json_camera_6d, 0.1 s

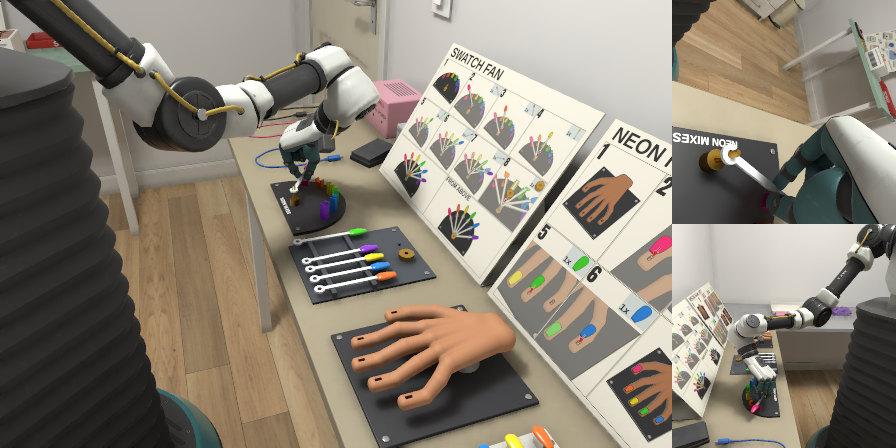R -67 -102 1047, 3 64 76, -96 -20 21, 0, tips 15 38 125, 16 56 125, 7 45 65, -10 42 58, -22 41 52. Base. Camera 1299, 0 -84 -54
{"arm": {"position": [-0.067, -0.102, 1.047], "rotation": [-0.286, 0.739, -0.610, -0.958, -0.198, 0.209], "gripper": 0.000, "thumb": [0.015, 0.038, 0.125], "index": [0.016, 0.056, 0.125], "middle": [0.007, 0.045, 0.065], "ring": [-0.010, 0.042, 0.058], "little": [-0.022, 0.041, 0.052]}, "base": [0.000, 0.000, 0.000]}

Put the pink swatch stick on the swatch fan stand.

{"arm": {"position": [-0.067, -0.094, 1.052], "rotation": [-0.286, 0.740, -0.609, -0.958, -0.198, 0.210], "gripper": 0.000, "thumb": [0.016, 0.045, 0.122], "index": [0.017, 0.049, 0.123], "middle": [0.007, 0.045, 0.065], "ring": [-0.011, 0.042, 0.058], "little": [-0.021, 0.041, 0.052]}, "base": [0.000, 0.000, 0.001]}
